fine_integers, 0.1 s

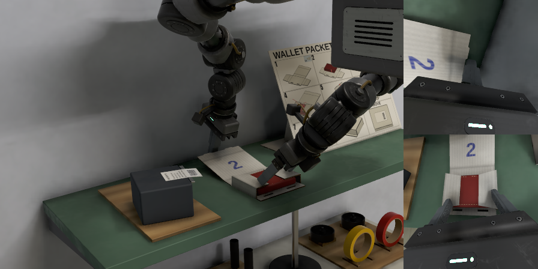R 389 69 41, 68 12 -72, 19 -98 1, 90. L 634 82 36, 37 0 -93, 93 -1 37, 0. Camera -484 818 505, 81 -51 -30, -55 -84 -5
38919,6930,4126,-28473,-2759,-11481,9049,63419,8242,3572,20196,20021,3882,0

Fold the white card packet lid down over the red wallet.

39136,6780,3232,-28474,-2698,-11215,9075,62933,8209,3056,20192,20034,3874,0
